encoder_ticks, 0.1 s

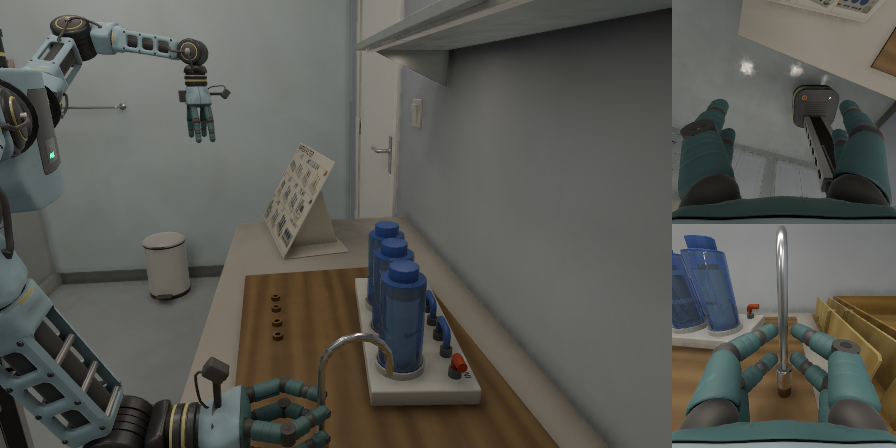R joints 5 87 -73 90 -72 -68 -99, 407 -585 88, 96 -28 -3, -28 -96 0, 12, tips 19 -13 131, 19 15 131, -19 14 131, -19 -15 131. L joints -23 130 27 103 -55 80 -63, 447 319 325, 0 0 -100, 0 -100 0, 112, tips 19 66 131, 19 -66 131, -19 -66 131, -19 66 131. Torso joints 751. Base. Camera 247 -970 470, 42 85 -32, 90 -44 0
2099,3037,1218,3066,1224,1269,923,12,19,-13,131,19,15,131,-19,14,131,-19,-15,131,1786,3528,2351,3219,1426,2963,1335,112,19,66,131,19,-66,131,-19,-66,131,-19,66,131,751,0,0,2048

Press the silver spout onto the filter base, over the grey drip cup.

2100,3037,1219,3067,1224,1270,921,3,19,-7,131,19,11,131,-19,10,131,-19,-10,131,1786,3528,2351,3219,1426,2963,1335,112,19,66,131,19,-66,131,-19,-66,131,-19,66,131,751,0,0,2048
